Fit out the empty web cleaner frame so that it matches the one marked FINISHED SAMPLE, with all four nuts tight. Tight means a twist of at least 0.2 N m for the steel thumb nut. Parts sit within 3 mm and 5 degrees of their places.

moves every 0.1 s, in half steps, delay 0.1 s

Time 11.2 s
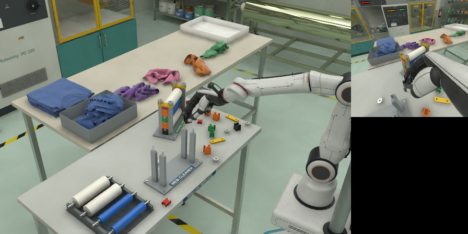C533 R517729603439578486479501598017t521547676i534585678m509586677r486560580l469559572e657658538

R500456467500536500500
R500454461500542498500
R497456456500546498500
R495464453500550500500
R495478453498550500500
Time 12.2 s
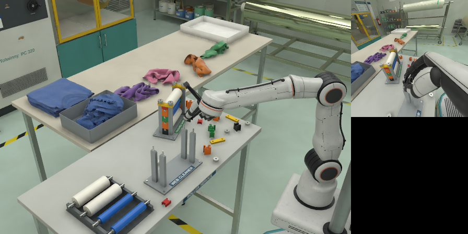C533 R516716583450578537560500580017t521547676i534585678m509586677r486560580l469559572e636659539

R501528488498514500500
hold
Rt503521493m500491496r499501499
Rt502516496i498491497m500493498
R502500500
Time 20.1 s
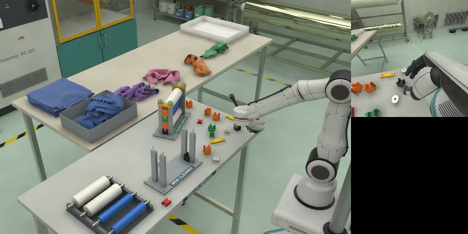C533 R585762637474578556591501541036t521538676i534595678m509596678r486558593l470555585e648658542

R490534532t501502501i500496500m500497500
R492532523t501504501i500494500m500494500
R494522515t500505500i500494500
R496510507t500506500i500494500m500494500
R500502502t500506500i500494500m500494500
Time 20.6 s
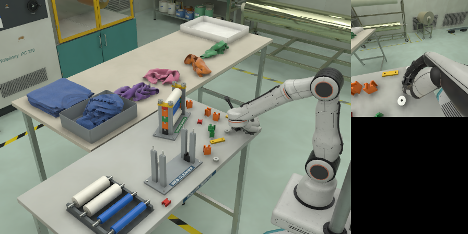C533 R583771644475579556592500540027t522542677i534589678m509591678r486558593l470555585e638660548

Rt500505500i500494500m500495500
R502500500t500502499i500498499m500499499
Rt501511497i499494498m500496498r500500499l500500498
Rt502520493i498491496m500492496r500500496l501500496
Rl501501496
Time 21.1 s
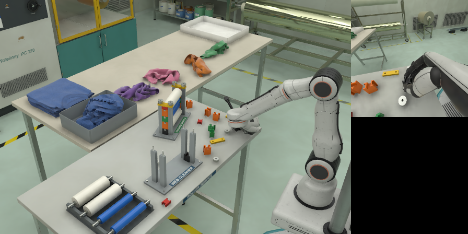C533 R583771645475579556592501540019t521545677i534585678m509587678r486558593l470555584e638660549

Ri498490497r500500496l501501496
Rt501518495m499491497r500500496l501501496
Rr500501496
Rr500501496l501501497
R500498498t502518495r500501496l500501497
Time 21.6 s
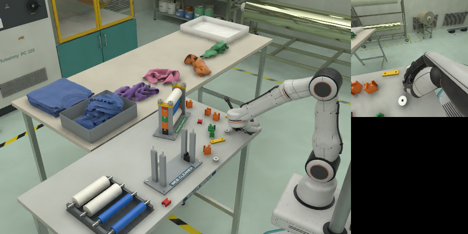C533 R583771645475579556592501540018t521546676i534585678m509586678r486558586l470557578e638660549

hold
R500498500r499501496l500501497
hold
hold
R495476495r500502498l500501499
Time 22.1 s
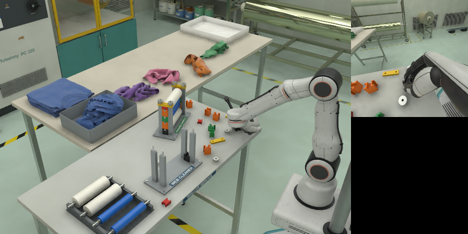C533 R582771645475579556592501540018t521546677i534585678m509586678r486559581l469558573e638660549

R486452484500498500500
R461434459500494500500t502519494r500502499l500501499
R438432436500492500500t502522493i498488496m500490496
R425432423500490500500t503524492i498487495m500489495
R421434420500490500500t503525492
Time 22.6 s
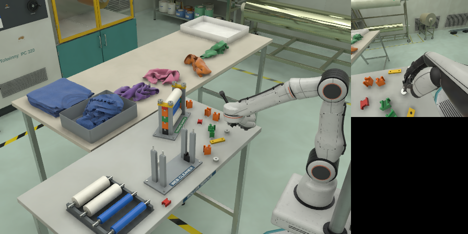C533 R573756634473579555590500543018t521546676i534585678m509586678r486561579l469560572e643659544

R420432417500490502500
R420432417500490502500
R420434419500488500500
R418434419500488500500
R418434417500488502500
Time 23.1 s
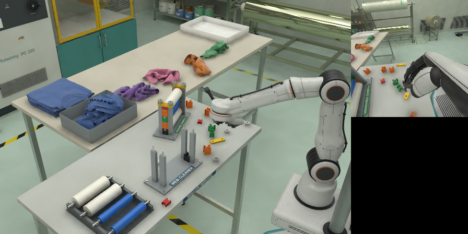C533 R551738612469579553586499551017t521546677i534584678m509586678r486561579l469560572e642659542

R420434419500488502500
R420432417500488502500
R420432417500488500500
R418436417500488502500
R416446416500488502500
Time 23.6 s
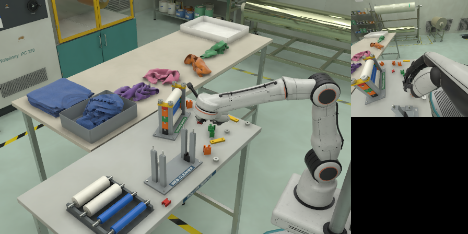C533 R529720589464579550581499559017t521546677i534584678m509586678r486561579l469560572e631660540

R411470411500488502500
R408494406500488502500
R409510404501486502500
R409512404501486502500
R408512406500486502500
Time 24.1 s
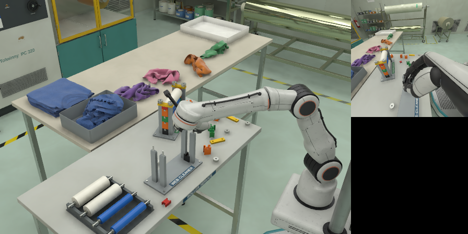C533 R505716564460579546575499567017t521546677i534584678m509586678r486561579l469560572e612668532

R412514409500486502500
R425522423500488502500
R443530440500490502500
R467532467
R487530486
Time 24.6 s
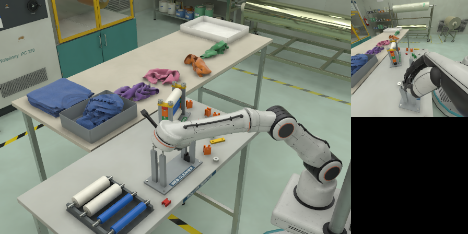C533 R486722544457580543569499572017t521546677i534584678m509586678r486561579l469560572e592683521

R499516498499496504500
hold
hold
Rt504523493i498489497
R502500500t503518495i498491498m499492497
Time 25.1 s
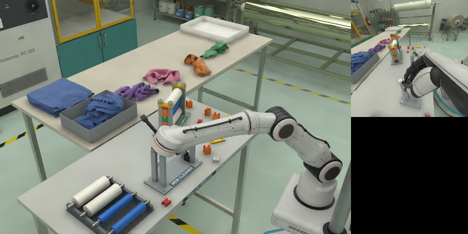C533 R485725543455579542568500573017t521546677i534584678m509586678r486561579l469560572e592684520

hold
Ri498490497
R506498501
hold
R504498501
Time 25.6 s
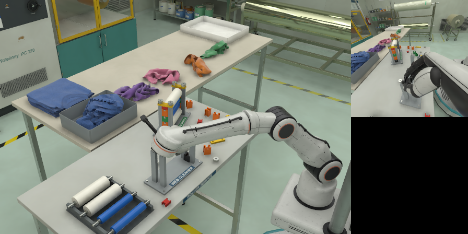C533 R485726543455579542568500573018t522546677i534585679m509586678r486561579l469560572e592684520

hold
hold
R502500500502498499500
R502504500504496499500
R502512499
R504516499
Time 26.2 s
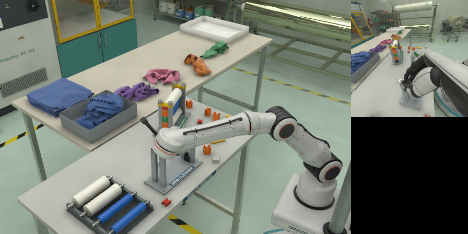C533 R485727543455578542566498575018t522546677i534585679m509586678r486561579l469560572e593683520

R504526501
R501538502
R504562501
R504580501
R502590500t502519494
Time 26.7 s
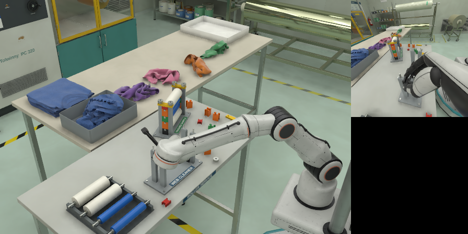C533 R485739543455578543567498574018t522546677i534585679m509586678r486561579l469560572e593684520

R502592500t502522493i498488496m500490496
R504590501t502524492i498487495m499489495
R504578501t503525492i498486495
R502560500i498487495m499489495
R502542500
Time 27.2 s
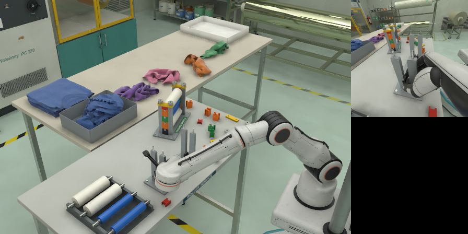C533 R485763543455578543567498574017t521546677i534584678m508586678r486561579l469560572e589687519

R504524501
R504514501t502518495i498490497m500492497
R502504500t502519494
Rt502518495
hold
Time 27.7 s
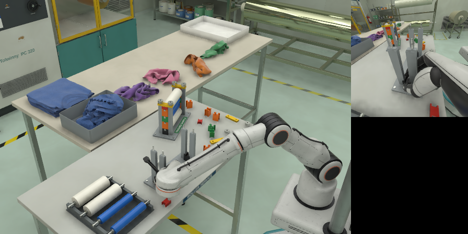C533 R485768543455578543567498574018t522546677i534585678m509586678r486561579l469560572e588689518

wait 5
Rt501509498i499495499m500496499
Rt500499500i500499500m500499500
Ri500501500m500501500
Rt500499500i500502500m500502500
Rt500499500i500502500m500502500
Rt500498500i500503500m500503500
Rt500493499i500507499m500506499r500498505l501498504
R502496500t500495500m500505500l500498504
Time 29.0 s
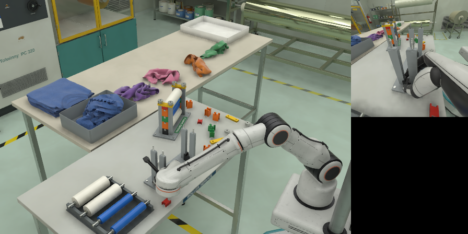C533 R485768543455578542567498575025t521543677i534589679m509589678r486561579l469560572e588689518

Rt500498500r500498510l501497508
Ri500501500r500498507l500499505
Rr500500505l500500504
Rr500500503l501500502
Rr500500503l501500502
Rl501500502
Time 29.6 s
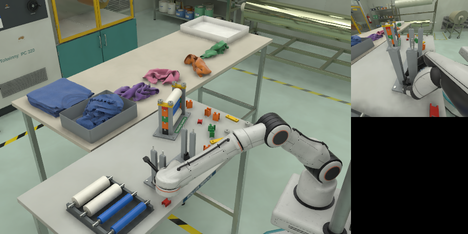C533 R484768543455578542567498575033t521539677i534594678m509594678r486558591l469557581e588689518

Rr500499502l500500502
R504486501l500499502
R504466501
R502434500l501499501
R502406500
R504386501
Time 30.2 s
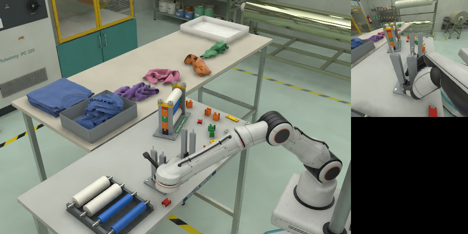C533 R484761543454578542566498575033t521539677i534594678m509594678r486557594l469555584e589687519

R504378501
R502376500502500500500
R502380500
R502390500
R501406502
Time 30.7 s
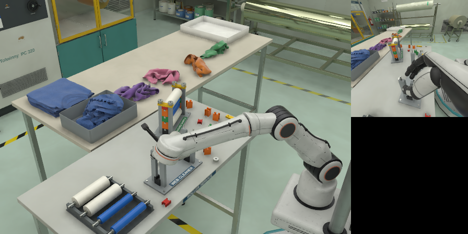C533 R485729542455579542566498575033t521539677i534594678m509594678r486557594l470555585e593683520

R501430502
R501454502
R501474502
R502488500
R502496500
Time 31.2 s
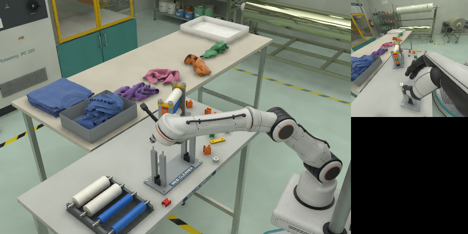C533 R485712543454579542566498575033t521539677i534594678m509594678r486557594l470555585e592684520

hold
hold
B503503500
B510511500
R500500500 B520521500
